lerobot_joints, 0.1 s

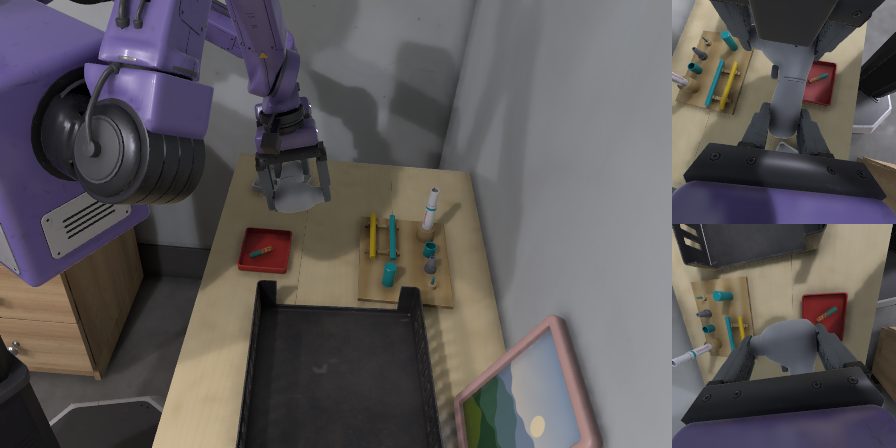R joints 148 -13 14 123 -13 -38 9, 390 -201 897, -4 -30 -95, -64 74 -20, 82. L joints 91 2 64 65 -15 -67 91, 460 -132 879, -38 -51 -77, -59 77 -22, 38. Torso joints 756. Base. Camera -225 -663 1517, 64 40 -66, 58 -81 7
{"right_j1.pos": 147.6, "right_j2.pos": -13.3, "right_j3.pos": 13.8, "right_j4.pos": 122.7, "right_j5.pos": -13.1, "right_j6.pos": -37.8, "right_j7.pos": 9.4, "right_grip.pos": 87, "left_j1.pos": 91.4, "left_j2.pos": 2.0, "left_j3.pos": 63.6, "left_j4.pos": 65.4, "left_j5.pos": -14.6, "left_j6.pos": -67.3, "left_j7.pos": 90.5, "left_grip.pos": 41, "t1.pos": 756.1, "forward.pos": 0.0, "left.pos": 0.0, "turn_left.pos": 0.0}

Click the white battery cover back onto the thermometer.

{"right_j1.pos": 147.6, "right_j2.pos": -13.4, "right_j3.pos": 13.9, "right_j4.pos": 122.4, "right_j5.pos": -13.2, "right_j6.pos": -36.7, "right_j7.pos": 9.6, "right_grip.pos": 76, "left_j1.pos": 90.0, "left_j2.pos": 1.9, "left_j3.pos": 64.2, "left_j4.pos": 62.7, "left_j5.pos": -12.8, "left_j6.pos": -69.8, "left_j7.pos": 89.2, "left_grip.pos": 31, "t1.pos": 756.1, "forward.pos": 0.0, "left.pos": 0.0, "turn_left.pos": 0.0}
